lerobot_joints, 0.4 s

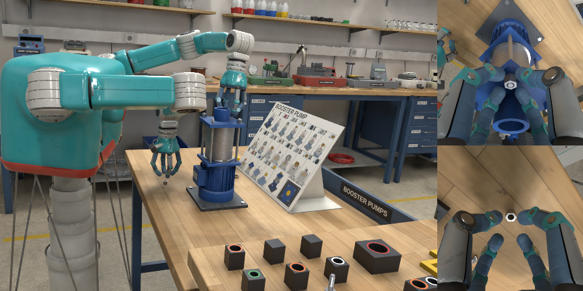R joints 99 10 -92 101 89 -71 0, 293 69 43, 0 0 -100, -34 94 0, 28, tips 0 -21 123, 20 0 123, 0 21 123, -20 0 123. L joints 111 33 -81 73 -61 86 80, 486 20 270, -8 -16 -98, 95 28 -13, 21, tips 0 17 123, 17 0 123, 0 -17 123, -18 0 123. Torso joints 348. Base. Camera 387 -1174 498, 6 96 -27, 100 -4 7
{"right_j1.pos": 99.5, "right_j2.pos": 10.0, "right_j3.pos": -91.6, "right_j4.pos": 100.8, "right_j5.pos": 89.5, "right_j6.pos": -70.6, "right_j7.pos": 0.3, "right_grip.pos": 22, "right_thumb_x.pos": 0.0, "right_thumb_y.pos": -20.6, "right_thumb_z.pos": 123.5, "right_index_x.pos": 20.3, "right_index_y.pos": 0.0, "right_index_z.pos": 122.9, "right_middle_x.pos": 0.0, "right_middle_y.pos": 20.7, "right_middle_z.pos": 123.0, "right_ring_x.pos": -20.3, "right_ring_y.pos": 0.0, "right_ring_z.pos": 122.9, "left_j1.pos": 111.0, "left_j2.pos": 33.4, "left_j3.pos": -80.8, "left_j4.pos": 73.2, "left_j5.pos": -60.9, "left_j6.pos": 86.5, "left_j7.pos": 79.8, "left_grip.pos": 17, "left_thumb_x.pos": 0.0, "left_thumb_y.pos": 17.4, "left_thumb_z.pos": 122.8, "left_index_x.pos": 17.0, "left_index_y.pos": 0.0, "left_index_z.pos": 122.8, "left_middle_x.pos": 0.0, "left_middle_y.pos": -17.0, "left_middle_z.pos": 122.9, "left_ring_x.pos": -17.5, "left_ring_y.pos": 0.0, "left_ring_z.pos": 122.8, "t1.pos": 348.4, "forward.pos": 0.0, "left.pos": 0.0, "turn_left.pos": 0.0}

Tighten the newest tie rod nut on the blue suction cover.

{"right_j1.pos": 99.4, "right_j2.pos": 10.0, "right_j3.pos": -91.6, "right_j4.pos": 100.8, "right_j5.pos": 89.4, "right_j6.pos": -70.6, "right_j7.pos": 0.2, "right_grip.pos": 22, "right_thumb_x.pos": 0.0, "right_thumb_y.pos": -20.6, "right_thumb_z.pos": 123.4, "right_index_x.pos": 20.4, "right_index_y.pos": 0.0, "right_index_z.pos": 122.9, "right_middle_x.pos": 0.0, "right_middle_y.pos": 20.1, "right_middle_z.pos": 123.5, "right_ring_x.pos": -20.5, "right_ring_y.pos": 0.0, "right_ring_z.pos": 122.9, "left_j1.pos": 114.7, "left_j2.pos": 33.3, "left_j3.pos": -87.6, "left_j4.pos": 73.3, "left_j5.pos": -56.5, "left_j6.pos": 83.1, "left_j7.pos": 125.2, "left_grip.pos": 8, "left_thumb_x.pos": 0.0, "left_thumb_y.pos": 11.8, "left_thumb_z.pos": 122.9, "left_index_x.pos": 11.3, "left_index_y.pos": 0.0, "left_index_z.pos": 123.0, "left_middle_x.pos": 0.0, "left_middle_y.pos": -10.8, "left_middle_z.pos": 122.8, "left_ring_x.pos": -11.7, "left_ring_y.pos": 0.0, "left_ring_z.pos": 123.0, "t1.pos": 348.4, "forward.pos": 0.0, "left.pos": 0.0, "turn_left.pos": 0.0}
